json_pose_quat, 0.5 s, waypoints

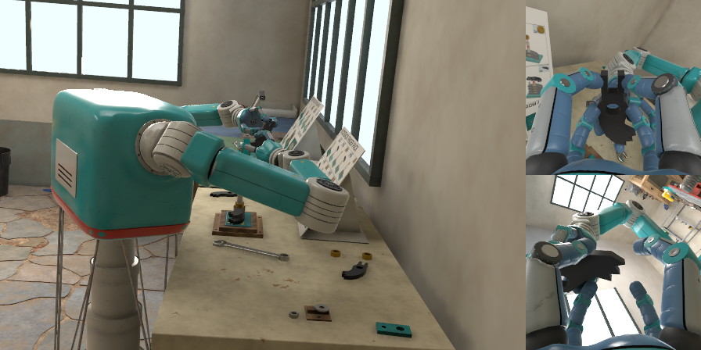R 388 -10 234, 0 100 1, -95 -1 31, 57, tips 0 -35 123, 35 0 123, 0 36 123, -35 0 123. L 439 6 291, 1 -100 -2, -27 -2 96, 36, tips 0 20 122, 22 0 122, 0 -29 122, -28 0 122. Base. Camera -467 -1391 549, 53 82 -23, 85 -53 8
{"right": {"position": [0.388, -0.010, 0.234], "rotation": [0.416, -0.412, 0.569, 0.578], "gripper": 0.057, "thumb": [0.000, -0.035, 0.123], "index": [0.035, 0.000, 0.123], "middle": [0.000, 0.036, 0.123], "ring": [-0.035, 0.000, 0.123]}, "left": {"position": [0.439, 0.006, 0.291], "rotation": [0.693, 0.709, -0.091, 0.099], "gripper": 0.036, "thumb": [0.000, 0.020, 0.122], "index": [0.022, 0.000, 0.122], "middle": [0.000, -0.029, 0.122], "ring": [-0.028, 0.000, 0.122]}, "base": [0.000, 0.000, 0.000]}

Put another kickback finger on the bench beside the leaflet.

{"right": {"position": [0.389, -0.010, 0.239], "gripper": 0.046, "thumb": [0.000, -0.033, 0.123], "index": [0.026, 0.000, 0.123], "middle": [0.000, 0.026, 0.123], "ring": [-0.024, 0.000, 0.124]}, "left": {"rotation": [0.693, 0.709, -0.091, 0.098], "gripper": 0.021, "thumb": [0.000, 0.003, 0.113], "index": [-0.001, 0.005, 0.110], "middle": [0.001, -0.006, 0.112], "ring": [-0.004, 0.006, 0.111]}}
